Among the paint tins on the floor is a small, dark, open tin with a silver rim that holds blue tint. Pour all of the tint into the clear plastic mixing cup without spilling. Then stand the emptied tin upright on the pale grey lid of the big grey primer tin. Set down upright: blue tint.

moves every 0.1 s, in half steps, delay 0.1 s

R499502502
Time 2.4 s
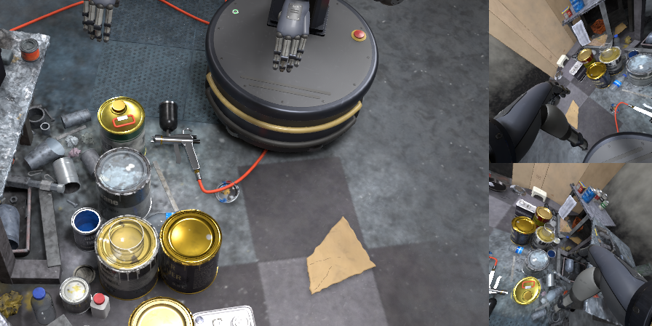C556 R447850583500600500483500401096t515488623i521606624m504606625r487607622l472604602e462801687 L554856574500600500517500599096t515512623i521394624m504394625r487393622l472396602e626844623

R496502488 L505498482498500499500
R492502465499496497500 L511492455496500500500
R488504442499494497500 L521486429496500500500
R486504430500494496500 L527480414495500502500
R486504426498494495500 L532478412493500502500
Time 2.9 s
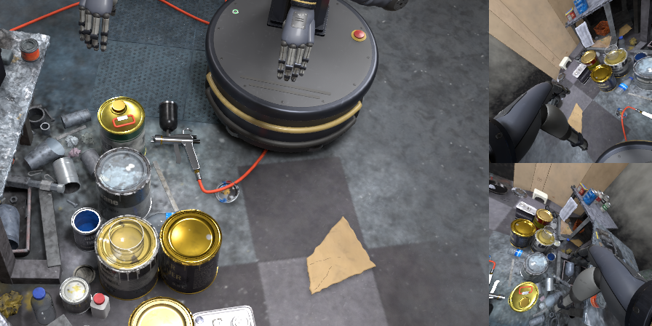C556 R446851574501600500486500401096t515488623i521606624m504606625r487607622l472604602e457801681 L557853562500600498517502598096t515512623i521394624m504394625r487393622l472396602e627844619

R485502423498494495500 L538476412491500501500e519494441
R485502423497494497500 L544472414491500501500e525492441
R483502423497494497500 L549470418491500501500e542486430
R484504425497494497500 L553470424491500501500e562476417
R482504424497494497500 L561468427490500503500e564474430
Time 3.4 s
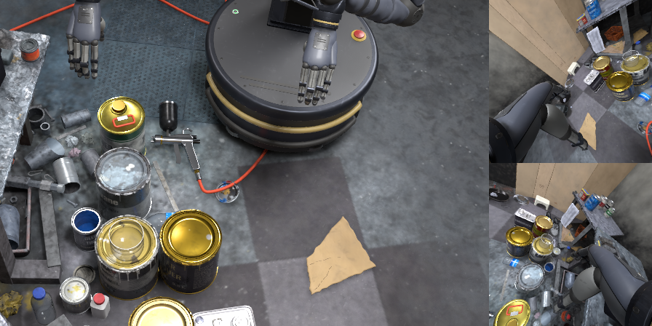C556 R441852553506600499491500400096t515488623i521606624m504606625r487607622l472604602e446798660 L568846539499600491517510598096t515512623i521394624m504394625r487393622l472396602e633842603

R485504423498494495500 L567466434492500503500e556478455
R485502421498494495500 L570464441493500502500e552480471
R485502421497492497500 L576464448491500501500
R487502422497492497500 L580464454491500501500
R487502424497494497500 L584464462491500501500
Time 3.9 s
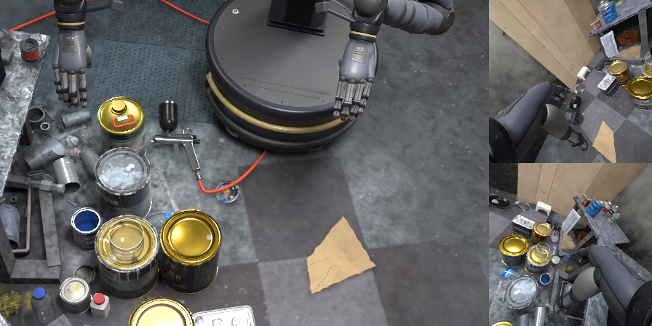C556 R437853534510600499497499400096t515488623i521606624m504606625r487607622l472604602e446804638 L584837523497599484517516597096t515512623i521394624m504394625r487393622l472396602e649836592

R486502426497494497500 L585462469491500501500
R487502433497494497500 L584464477491498501500
R489502440499496497500 L579466484493498502500
R489502446499496497500 L570470491495500502500
R491502451 L560474495496500500500
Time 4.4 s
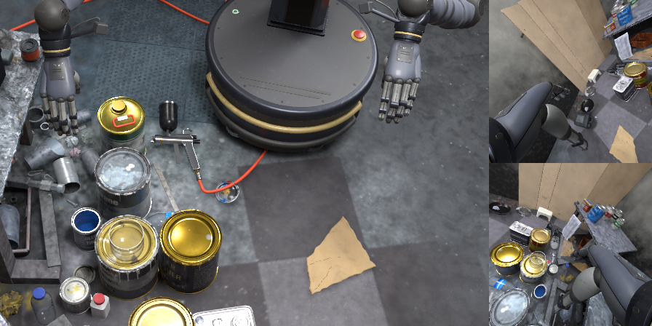C556 R434853514514599499503498400096t515488623i521606624m504606625r487607622l472604602e452806615 L608826514496597476517524596096t515512623i521394624m504394625r487393622l472396602e665830593

R495502468498498499500 L542484497
R499500487 L519494501498500499500
R498500499
hold
hold
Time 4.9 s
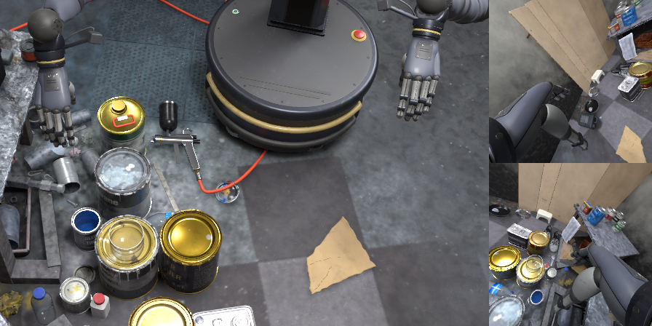C556 R432853508515599498505498400096t515488623i521606624m504606625r487607622l472604602e455804605 L615823513496597475517526595096t515512623i521394624m504394625r487393622l472396602e672826596

hold
R500502504
R502502505 L499502502
R502502505
hold
hold
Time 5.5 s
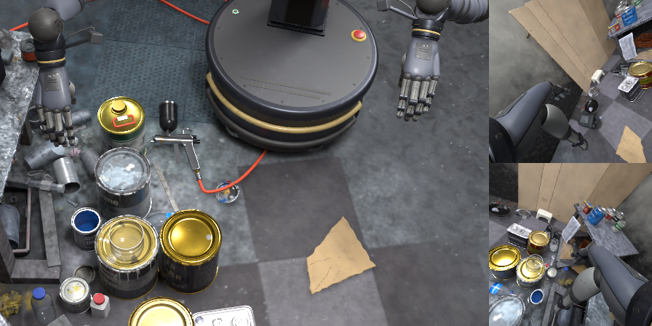C556 R433854508514599498504497400096t515488623i521606624m504606625r487607622l472604602e455805606 L615823513496597475517526595096t515512623i521394624m504394625r487393622l472396602e672827596

hold
R501502503 L501504503
R501508503e504506489 L501510503e502504494
R501518503e504516489 L499518502e503514493
R501526503e504526489 L499526502e498526493
R499534502e504532489 L499532502e496536494
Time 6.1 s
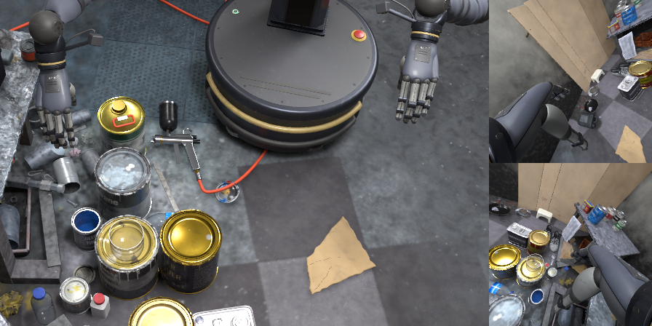C556 R433856508514599498505497400096t515488623i521606624m504606625r487607622l472604602e455806606 L615826514496597475517526595096t515512623i521394624m504394625r487393622l472396602e673828596

R501542503e504538489 L499540502e497542497
R501548503e506542490 L499548502e498544499
R501552503e507542488 L499554502e499544504
R499546502e506540490 L501548503e497542501
R499540502e504538489 L502542501e497542497
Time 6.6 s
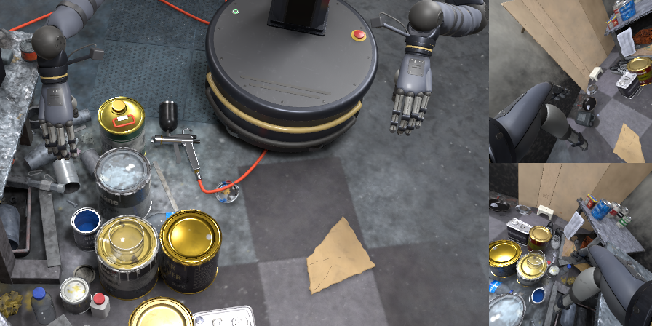C556 R433868508514599498505498400096t515488623i521606624m504606625r487607622l472604602e455817606 L615838514496597475517526595096t515512623i521394624m504394625r487393622l472396602e673838596

R499540502e504538491 L500540500e498542495
R501542503e504540491 L499542502e498542495
R501544503e504540491 L499544502e497542497
R501540503e504540491 L501542503e497542497
R499542502e504540491 L501542503e497542497
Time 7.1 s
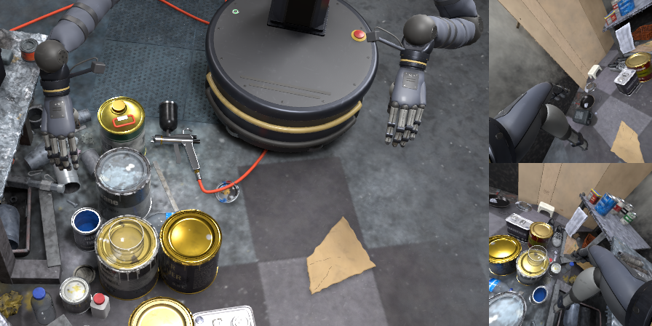C556 R433879508514599498505498400096t515488623i521606624m504606625r487607622l472604602e456828606 L615849514496597475517526595096t515512623i521394624m504394625r487393622l472396602e673849597

R501542503e504540491 L499542502e498542495
R501540503e504540491 L500540500e498542495
R501542503e504540491 L500542500e497542497
R501542503e504540491 L499542502e497542497
R500542500e504540491 L499542502e497542497
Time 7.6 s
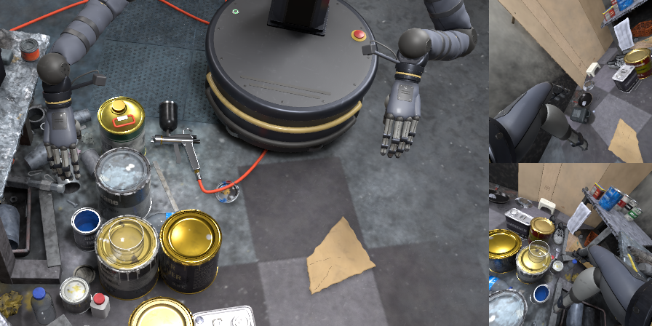C556 R433890508514599498505497400096t515488623i521606624m504606625r487607622l472604602e456839606 L615860514496597475517526595096t515512623i521394624m504394625r487393622l472396602e673860597

R500540500e504540491 L501540503e498542495
R501542503e503542493 L501542503e499542497
R501540503e503540493 L500540500e498542495
R499542502e503540493 L500542500e497542497
R499544502e504540491 L499544502e498542499
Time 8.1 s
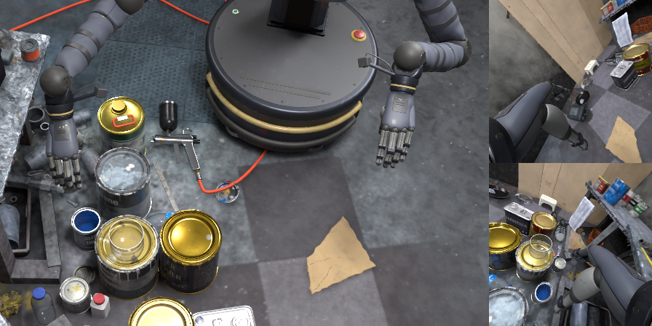C556 R433901508514599498505497400096t515488623i521606624m504606625r487607622l472604602e456850605 L615871513496597474517526595096t515512623i521394624m504394625r487393622l472396602e673872596

R501542503e503540493 L499542502e499542497
R502542501e505542493 L499542502e499542497
R501542503e503542493 L502542501e497542497
R501542503e503542493 L502544501e498542499
R499540502e503540493 L499542502e497542497
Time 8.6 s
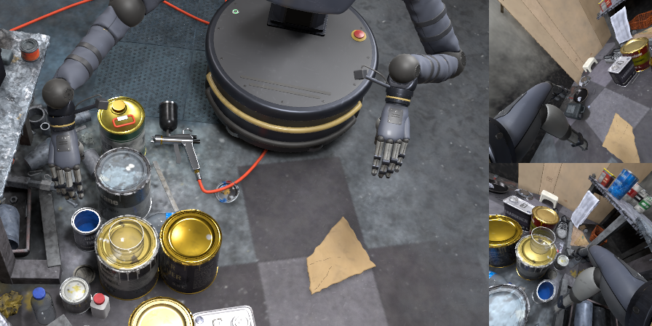C556 R433912508514599498505497400096t515488623i521606624m504606625r487607622l472604602e456861605 L616882514496597475517526595096t515512623i521394624m504394625r487393622l472396602e673883596

R500542500e503540493 L499542502e497542497
R502542501e503540493 L499542502e497542497
R501542503e502542494 L500542500e499542497
R501536503e502540494 L500536500e498542493
R499530502e500538496 L500528500e498540489
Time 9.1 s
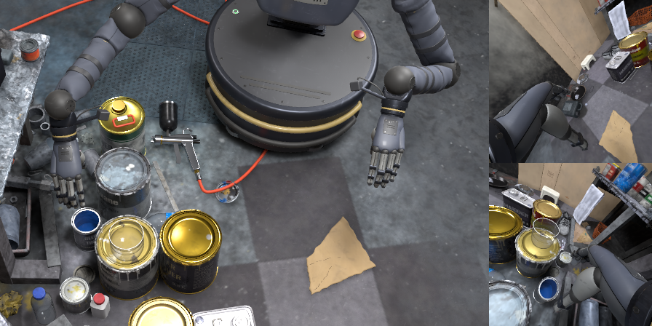C556 R433923508514599498505497400096t515488623i521606624m504606625r487607622l472604602e456872605 L615893514496597475517526595096t515512623i521394624m504394625r487393622l472396602e673894596

R499520502e500526494 L499520502e497528492
R501512503e502512494 L499512502e499514497
R502504501
hold
hold
hold
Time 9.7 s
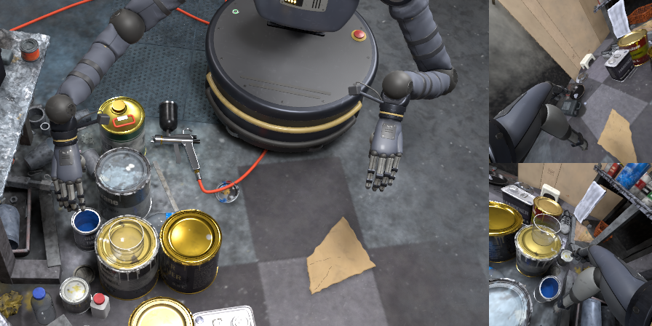C556 R433927508514599498504497400096t515488623i521606624m504606625r487607622l472604602e455878605 L615897514496597475517526595096t515512623i521394624m504394625r487393622l472396602e673900595

R499504502 L500504500
R499514502e503514493 L500514500e498514499
R502528501e502528494 L499528502e499530497
R502544501e502542494 L499542502e498542499
R499552502e505546493 L500552500e499546504
R499554502e507546492 L502556501e500546506
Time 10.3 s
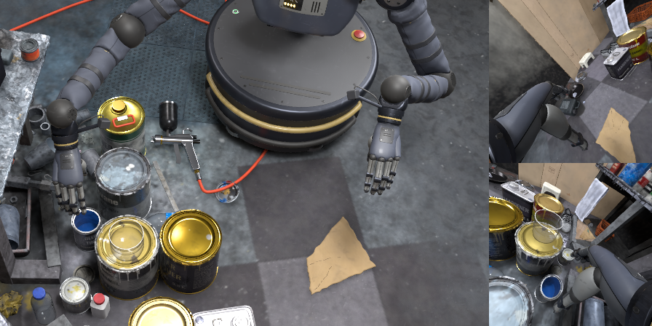C556 R433932508514599498504497400096t515488623i521606624m504606625r487607622l472604602e455883605 L615902514496597475517526595096t515512623i521394624m504394625r487393622l472396602e673905595

R501550503e505544493 L501548503e499544504
R500542500e502540494 L499542502e498542499
R500540500e502540494 L500540500e497542497
R499540502e502542494 L500544500e498542499
R501542503e504542495 L499544502e498542499
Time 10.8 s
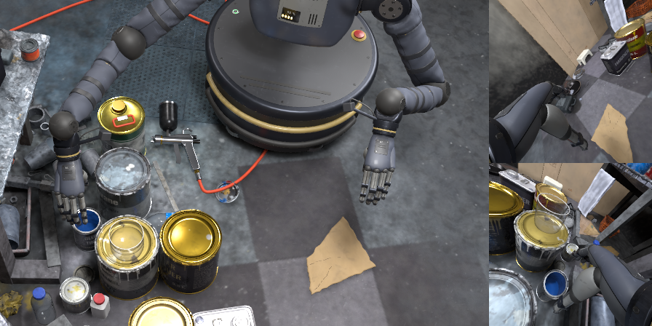C556 R432945508514599498504497400096t515488623i521606624m504606625r487607622l472604602e456895605 L615915514496597475517526595096t515512623i521394624m504394625r487393622l472396602e673916596

R502542501e502540494 L499542502e499542497
R500542500e502542494 L500540500e499542497
R499536502e501540496 L502536501e500542496
R501526503e499534497 L502526501e499536491
hold
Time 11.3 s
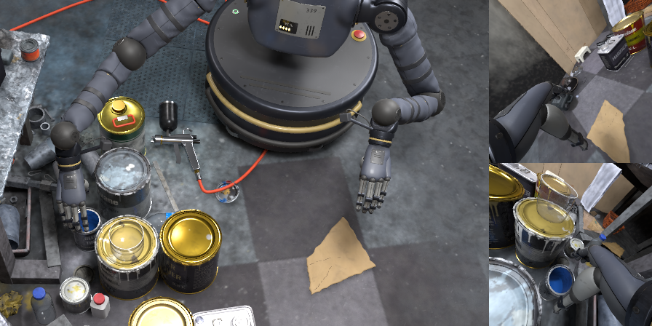C556 R433956508514599498505497400096t515488623i521606624m504606625r487607622l472604602e456906605 L615926514496597475517526595096t515512623i521394624m504394625r487393622l472396602e673927596

R500502500
hold
hold
hold
R501520498500508494500
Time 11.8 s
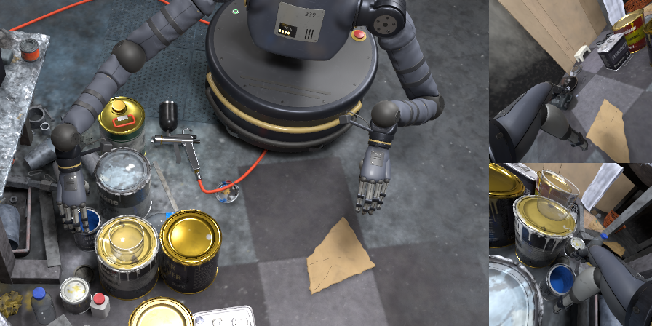C556 R432957508514599498504497400096t515488623i521606624m504606625r487607622l472604602e455908605 L615927514496597475517526595096t515512623i521394624m504394625r487393622l472396602e673930595

R502536494500516489500
R502550494499518487500
R501552498498514489500
R500548500498510493500
R500536500
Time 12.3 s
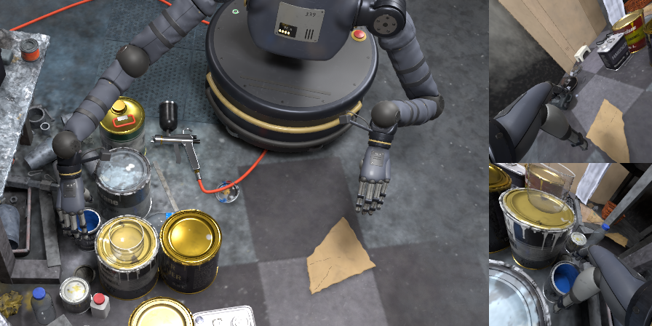C556 R433966507523597496493497400096t515488623i521606624m504606625r487607622l472604602e458910603 L615927514496597475517526595096t515512623i521394624m504394625r487393622l472396602e673930595

R500522500500502500500
hold
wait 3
Rt500504501i500496501m500496500r500496500l500497502
Rm500495500r500495500
Ri500494501m500495500r500495500l500497502
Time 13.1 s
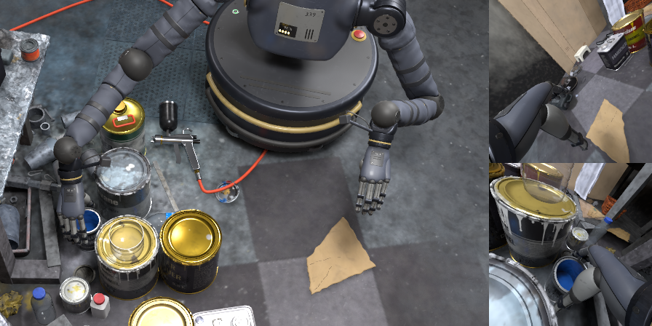C556 R433971507524597495491497400096t515489623i521605625m504606625r487606622l472604603e460911601 L615927514496597475517526595096t515512623i521394624m504394625r487393622l472396602e673930595

Rt500507500i500494500m500495500r500495500l500496502
Rt500506500i500495500m500495500r500495500
Rt500506500i500496500m500495500r500495500l500497501
Rt500505500i500495500m500495500r500495500l500499501
Rt500506500i500495500m500495500r500495500
Rt500506500i500501500m500495500r500495500l501494503
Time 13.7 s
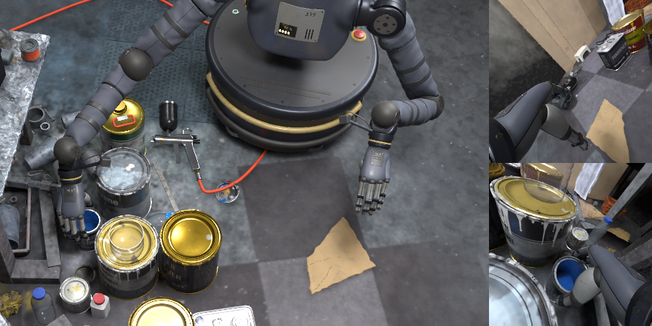C556 R433971507524597495491497400081t515499624i521595625m504596625r488596622l472598606e460911601 L615927514496597475517526595096t515512623i521394624m504394625r487393622l472396602e673930595

Rt500501500i500502500m500495500r500495500l500499500
Rt500502500i500498500m500499500r500495500l500497501
Rt500517500i500488501m500496500l500495502
Rt501534497i500482500m500492499
Rt502544493i499478500m500488499
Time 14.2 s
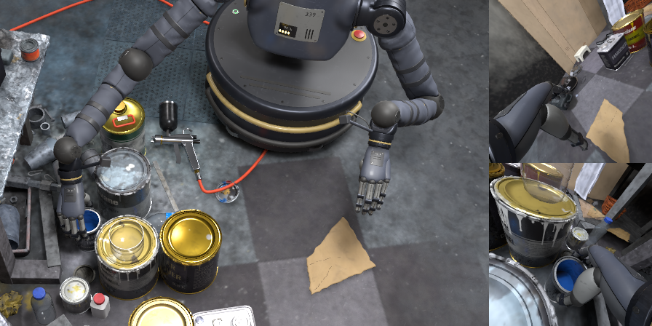C556 R433971507524597495491497400075t515502624i521592625m504593625r488588622l472594607e460911601 L615927514496597475517526595096t515512623i521394624m504394625r487393622l472396602e673930595

hold
Rt503542492i499476499m500486499r500498500l500498500
Rm500485499
hold
Rr500495500
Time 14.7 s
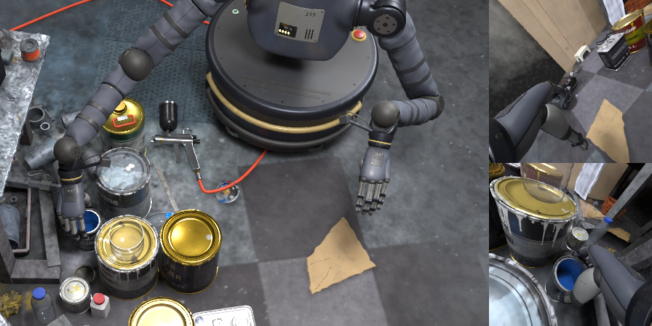C556 R433971507524597495491497400072t515506624i521593625m504593625r488587622l472587609e460911601 L615927514496597475517526595096t515512623i521394624m504394625r487393622l472396602e673930595

R500496500t503547489i499472498m501483498r500494500
R496478494499500502500t504551487i499470498m501482498r500493500
R491454484500500506500t504552486i500469498
R490428475501500515500
R495412468501498526500
R502408467502494533500m500482498
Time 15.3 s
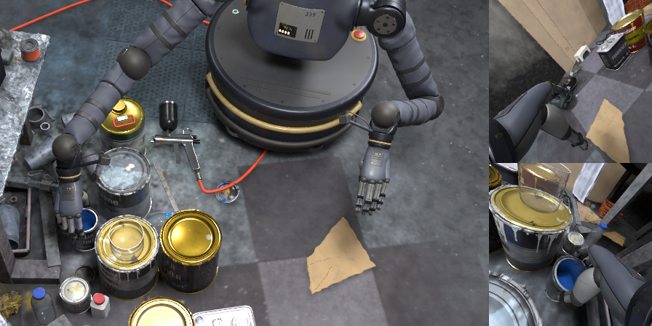C556 R431963504518598496491497400072t516506625i521592625m504593625r487586622l472588609e459908600 L615927514496597475517526595096t515512623i521394624m504394625r487393622l472396602e673930595

R510414468501490535500
R514424469501488537500
R516430470499486536500
R521434467498482533500
R526434467498480533500
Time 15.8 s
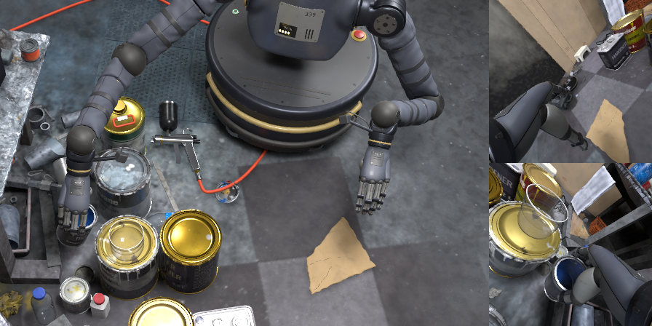C556 R432941495487599497501497400072t516506625i521592625m504593625r487586622l472588609e456902597 L615927514496597475517526595096t515512623i521394624m504394625r487393622l472396602e673930595

R530436467496478533500
R533438466495476530500
R535440460495474524500t502552486r501494499
R540440453495472518500
R540450453496474509500
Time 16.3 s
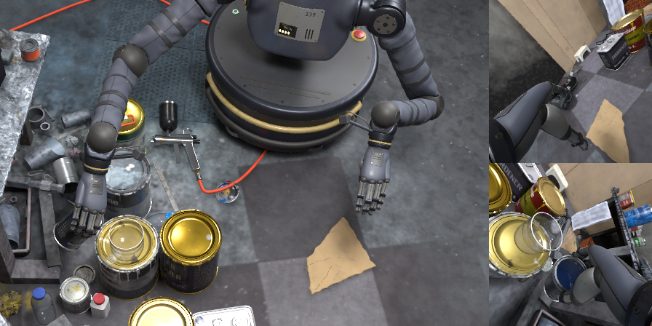C556 R439924485462592488523497403072t516506625i521592625m504593625r487586622l472588609e458897591 L615927514496597475517526595096t515512623i521394624m504394625r487393622l472396602e673930595

R537462454499476502500t501552486r501495500
R531474458500484500500
R525482464500490500500
R514492480
hold
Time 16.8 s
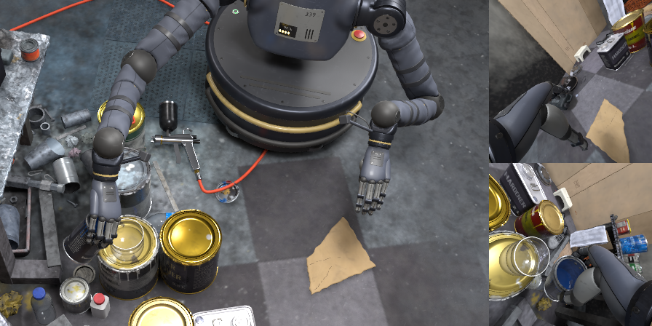C556 R448915473461590481540498408072t516506625i522592625m504593625r488586622l472588609e465889580 L615927514496597475517526595096t515512623i521394624m504394625r487393622l472396602e673930595

R499500502497500501500
hold
hold
R502498501
hold
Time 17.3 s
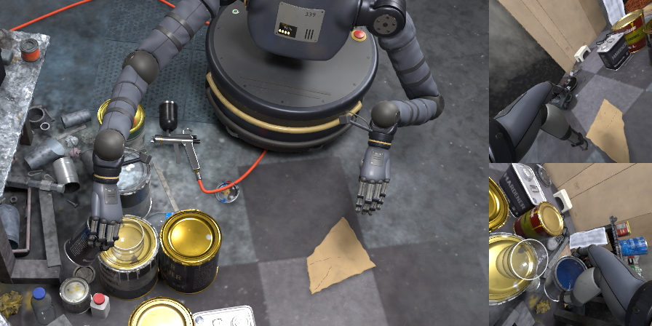C556 R448915472461590480540497409072t515506625i522592625m504593625r488586622l472588609e466889579 L615927514496597475517526595096t515512623i521394624m504394625r487393622l472396602e673930595

hold
R500498500
hold
hold
hold
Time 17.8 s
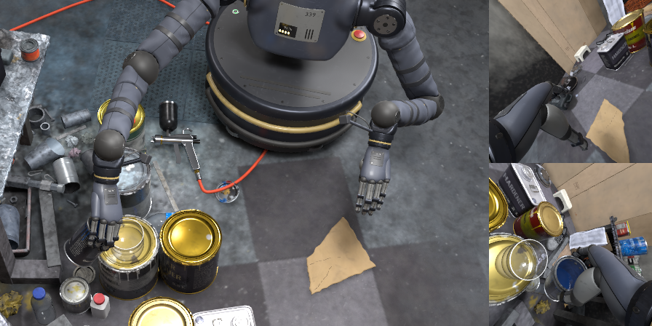C556 R448914471461590480540497409072t515506625i522592625m504593625r488586622l472588609e466888579 L615927514496597475517526595096t515512623i521394624m504394625r487393622l472396602e673930595

hold
hold
hold
hold
R505496504496500511500
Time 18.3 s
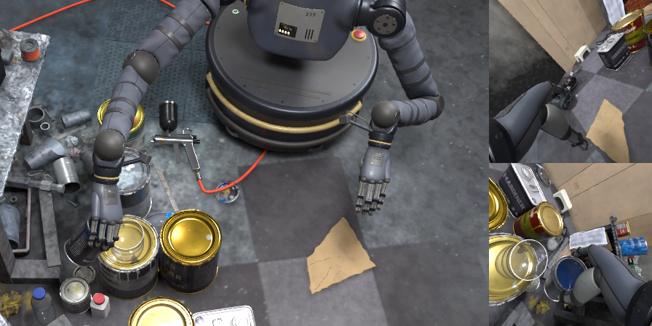C556 R448914471461590480540497409072t515506625i522592625m504593625r488586622l472588609e466888579 L615927514496597475517526595096t515512623i521394624m504394625r487393622l472396602e673930595

R509494505491500524500
R512494509486498531500
R513496510485498533500
R513498510485498533500
R514500508486500531500
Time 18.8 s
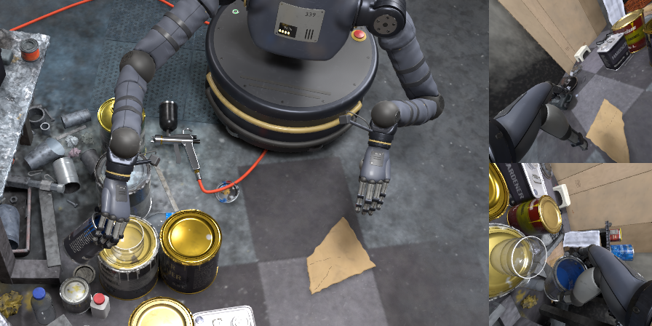C556 R450913472444578472542498409072t515506625i522592625m504593625r488586622l472588609e463894584 L615927514496597475517526595096t515512623i521394624m504394625r487393622l472396602e673930595

R514502508487500527500
R514504508488498525500
R510504506491498522500e498514512
R510506506492500521500i498468497m501482498r501493499e499512508
R510504506490500520500
